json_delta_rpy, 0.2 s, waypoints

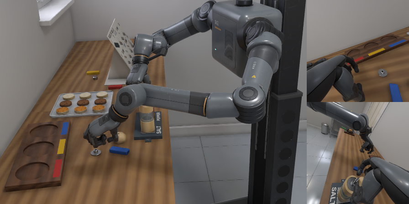R 464 14 1001, -13 13 -98, 71 71 0, 15, tips 17 24 107, 26 67 109, 6 44 70, -13 42 62. L 655 203 948, -4 -28 -96, -100 5 2, 18, tips 17 -23 108, 26 -71 109, 6 -43 75, -13 -40 66. Base. Camera 751 1387 1610, -21 -89 -41, -97 25 -6

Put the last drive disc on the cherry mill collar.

{"right": {"position": {"x": 6.3, "y": -11.9, "z": 35.8}, "rotation": {"roll": 0.0, "pitch": 0.0, "yaw": -2.0}, "grip": 0.13, "thumb": {"thumb_x": 0.0, "thumb_y": 2.2, "thumb_z": 0.0}, "index": {"index_x": -0.5, "index_y": 0.0, "index_z": 0.0}, "middle": {"middle_x": 0.0, "middle_y": -0.3, "middle_z": 4.3}, "ring": {"ring_x": 0.0, "ring_y": -0.8, "ring_z": 3.8}}, "left": {"position": {"x": 16.7, "y": -41.2, "z": -29.4}, "rotation": {"roll": 2.5, "pitch": -0.2, "yaw": -8.5}, "grip": 0.16, "thumb": {"thumb_x": 0.0, "thumb_y": -0.7, "thumb_z": 0.0}, "index": {"index_x": 0.0, "index_y": 4.0, "index_z": 0.0}, "middle": {"middle_x": 0.0, "middle_y": 0.0, "middle_z": 0.1}, "ring": {"ring_x": -0.1, "ring_y": 0.0, "ring_z": 0.1}}, "base": {"forward": -0.2, "left": 0.0, "turn_left": 0.0}}
